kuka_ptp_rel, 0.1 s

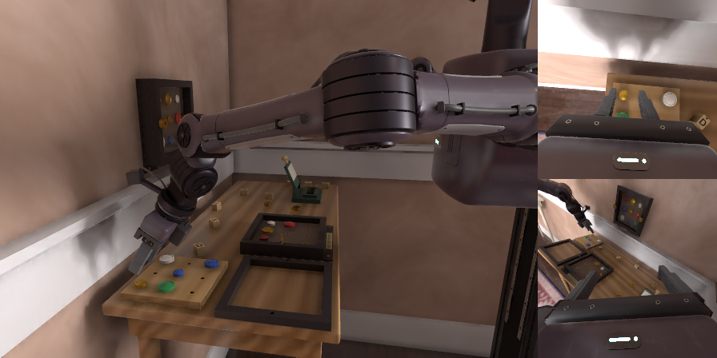R joints 120 137 -73 135 -63 41 -116, 334 -381 350, 80 48 -36, 59 -74 31, 110. L joints 94 34 -107 72 -51 -12 -53, 712 212 68, 54 -1 -84, -1 -100 0, 39. Torso joints 609. Base. Camera 368 771 383, 17 -95 -25, -98 -17 0

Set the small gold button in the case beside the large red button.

L: PTP_REL {A1 -0.69, A2 -0.09, A3 -0.20, A4 -0.28, A5 0.91, A6 -0.42, A7 -0.16}
